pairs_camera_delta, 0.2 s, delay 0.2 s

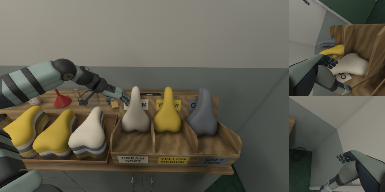R 532 79 225, 1 75 66, 74 -45 50, 81, tips 13 -10 103, 18 89 104, 3 90 105, -11 90 102. L -124 33 613, 1 54 84, -100 -2 3, 71, tips 12 2 105, 18 -81 105, 3 -81 105, -10 -82 102. Base. Head 23 41. Camera 1548, 0 -75 -66

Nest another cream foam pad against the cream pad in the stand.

R: position x=+0 y=+0 z=+0 | L: position x=-103 y=+13 z=+17 rotation rx=-9.3 ry=-0.5 rz=+0.1 grip=+1 thumb thumb_x=+0 thumb_y=+0 thumb_z=+0 index index_x=+0 index_y=+0 index_z=+0 middle middle_x=+0 middle_y=+0 middle_z=+0 ring ring_x=+0 ring_y=+0 ring_z=+0 | base forward=+0 left=+0 turn_left=+0.0
